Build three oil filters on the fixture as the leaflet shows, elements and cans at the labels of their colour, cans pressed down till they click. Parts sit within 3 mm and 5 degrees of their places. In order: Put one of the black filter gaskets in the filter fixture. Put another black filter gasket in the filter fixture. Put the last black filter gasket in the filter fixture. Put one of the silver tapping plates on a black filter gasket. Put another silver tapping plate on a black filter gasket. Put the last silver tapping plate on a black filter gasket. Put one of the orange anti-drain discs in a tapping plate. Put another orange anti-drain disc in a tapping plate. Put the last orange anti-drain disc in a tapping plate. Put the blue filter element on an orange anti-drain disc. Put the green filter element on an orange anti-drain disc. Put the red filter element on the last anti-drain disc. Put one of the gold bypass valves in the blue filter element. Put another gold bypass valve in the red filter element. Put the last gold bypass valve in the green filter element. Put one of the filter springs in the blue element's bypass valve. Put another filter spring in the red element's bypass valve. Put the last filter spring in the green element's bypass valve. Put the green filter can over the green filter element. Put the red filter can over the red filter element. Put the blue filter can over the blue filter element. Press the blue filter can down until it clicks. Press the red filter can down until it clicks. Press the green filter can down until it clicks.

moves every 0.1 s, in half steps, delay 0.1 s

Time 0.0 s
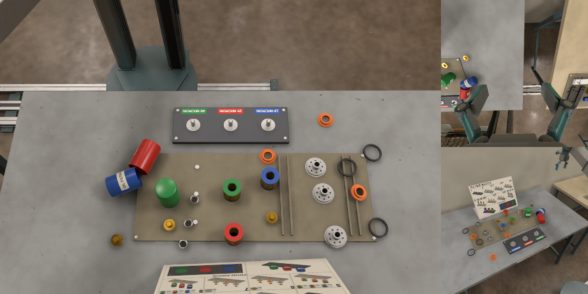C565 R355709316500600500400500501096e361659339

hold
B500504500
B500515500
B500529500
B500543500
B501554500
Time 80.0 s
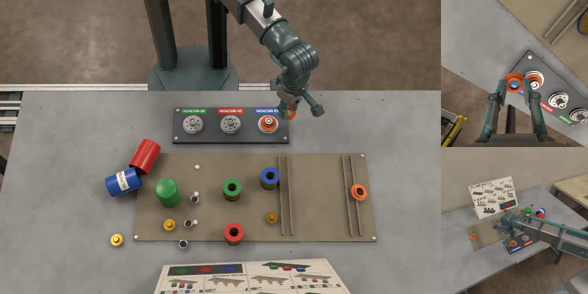C565 R542772404501600500423500437031e531714425

R361484491
R361490491
R365498490
R389516491
R417532494
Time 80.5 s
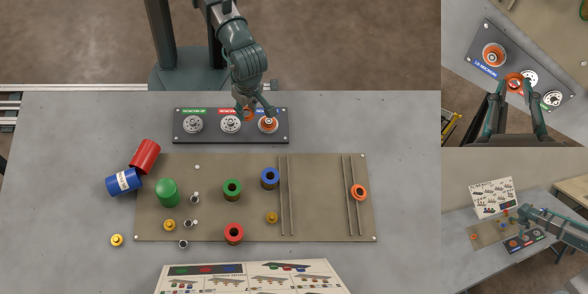C565 R513769402501600500423500437031e506712425

R454538496
R478532499
R494522499
R500514500
hold
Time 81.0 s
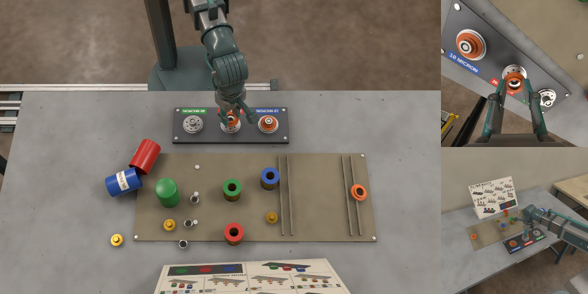C565 R504776401500600500423500437031e497717425

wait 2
R500502500
R500504500
R500508502
R500510502
R500512502
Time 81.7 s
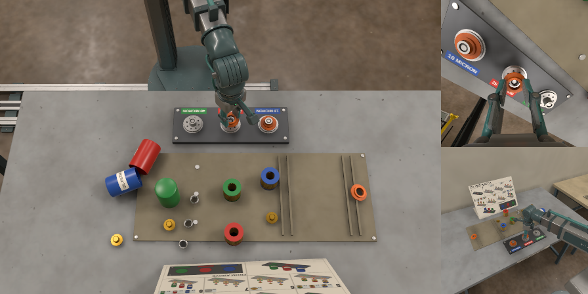C565 R505777401500600500423500437031e497718425

R500514500
R500514500
R500516500
R500514500
R500514500
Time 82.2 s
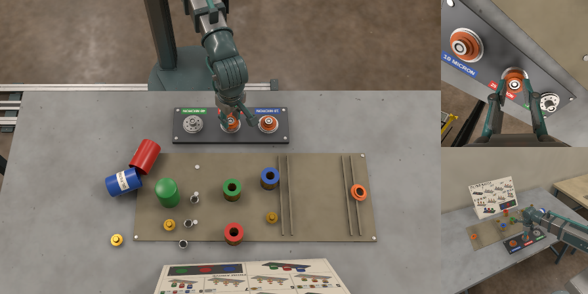C565 R505780402500600500423500437031e497720425

R500512500
R500510500
hold
hold
R500502500500500500512
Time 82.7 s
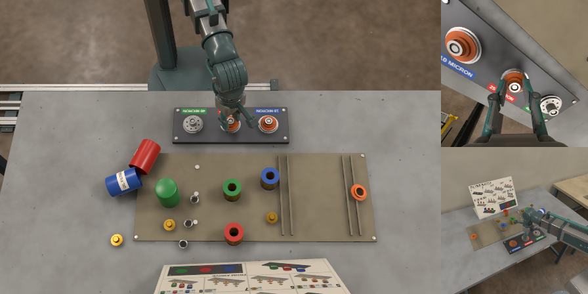C565 R505782402500600500423500437031e497722425

hold
hold
hold
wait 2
R500498500
R500484500
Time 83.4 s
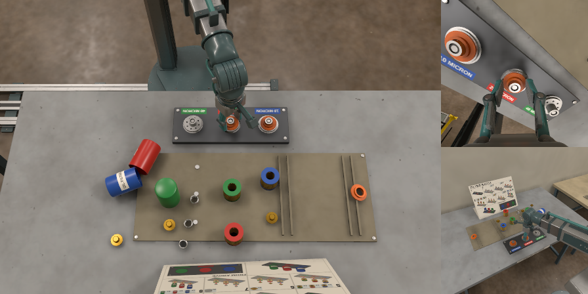C565 R505782402500600500423500437043e497722425

R505466497
R524446485501500504503
R552436471501500506503
R582446453500500508503
R603462441500500510500
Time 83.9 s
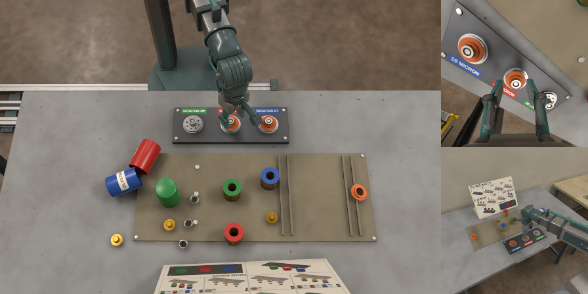C565 R508775400498600500423499437046e500716423

R615482434500500510500
R620492431500500510500
R623498429500500510500
R623500429500500510500
R622500431500500510500
